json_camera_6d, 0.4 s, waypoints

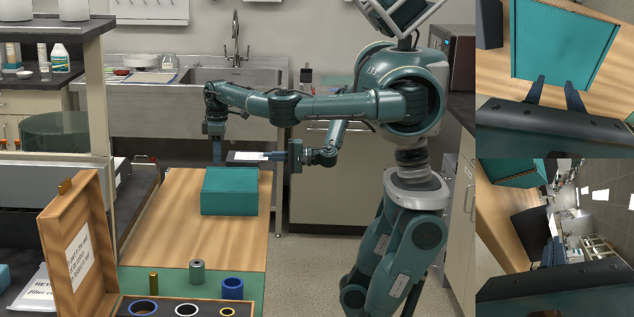R 99 -8 2110, -100 0 8, -2 -94 -33, 0. L -62 -3 1886, 0 95 32, -4 32 -95, 40. Base. Camera 760, 1 -94 -33
{"right": {"position": [0.099, -0.008, 2.110], "rotation": [-0.075, 0.335, -0.939, -0.024, -0.942, -0.334], "gripper": 0.000}, "left": {"position": [-0.062, -0.003, 1.886], "rotation": [0.999, 0.014, -0.040, -0.043, 0.322, -0.946], "gripper": 0.040}, "base": [0.000, 0.000, 0.000]}

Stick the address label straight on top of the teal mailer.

{"right": {"position": [0.102, -0.021, 2.105], "rotation": [-0.076, 0.336, -0.939, -0.025, -0.942, -0.335], "gripper": 0.000}, "left": {"position": [-0.062, -0.003, 1.886], "rotation": [0.999, 0.014, -0.040, -0.043, 0.322, -0.946], "gripper": 0.040}, "base": [0.000, 0.000, 0.000]}
